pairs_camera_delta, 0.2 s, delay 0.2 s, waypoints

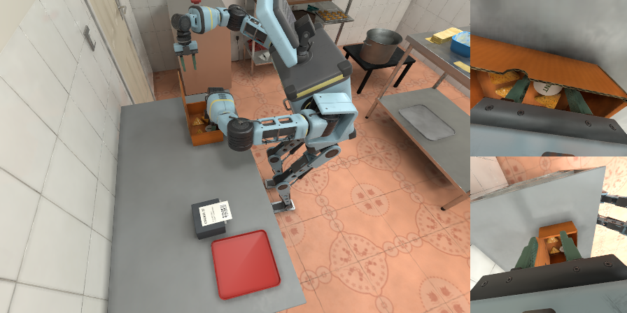R -236 -460 1196, 6 74 67, 97 -20 14, 44. L -124 -151 1207, -17 62 77, 23 78 -58, 67. Base. Camera 911, -1 -59 -81

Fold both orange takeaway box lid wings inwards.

R: position x=-10 y=+10 z=-12 rotation rx=+0.2 ry=+0.0 rz=+0.4 | L: position x=-2 y=-49 z=-79 rotation rx=+0.1 ry=-0.1 rz=+0.1 | base forward=-1 left=+0 turn_left=+0.0
